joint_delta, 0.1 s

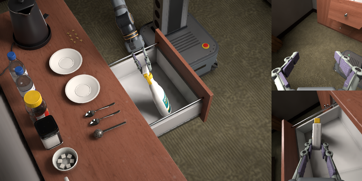R joints -23 63 81 92 -22 -3, 476 -543 235, 69 5 -73, -31 -88 -35, 23. L joints -14 51 101 89 -53 118, 475 290 291, 45 -58 -68, -81 -59 -2, 106. Torso joints 748. Camera 1393 -1098 1615, -50 27 -82, 50 87 -1

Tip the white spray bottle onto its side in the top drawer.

R492495487512516595477 L501499500499499501500
